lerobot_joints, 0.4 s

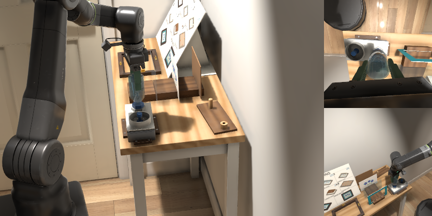R joints -56 39 76 0 66 57, 415 407 148, 0 -1 -100, 2 100 -1, 51. Torso joints 420. Base. Camera 114 -1154 989, 21 83 -51, 96 -27 -5
{"j1.pos": -55.8, "j2.pos": 38.6, "j3.pos": 76.0, "j4.pos": -0.1, "j5.pos": 65.8, "j6.pos": 56.8, "grip.pos": 47, "t1.pos": 419.8, "forward.pos": 0.0, "left.pos": 0.0, "turn_left.pos": 0.0}

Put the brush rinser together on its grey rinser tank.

{"j1.pos": -55.8, "j2.pos": 38.4, "j3.pos": 76.3, "j4.pos": -0.1, "j5.pos": 65.4, "j6.pos": 108.3, "grip.pos": 44, "t1.pos": 419.9, "forward.pos": 0.0, "left.pos": 0.0, "turn_left.pos": 0.0}
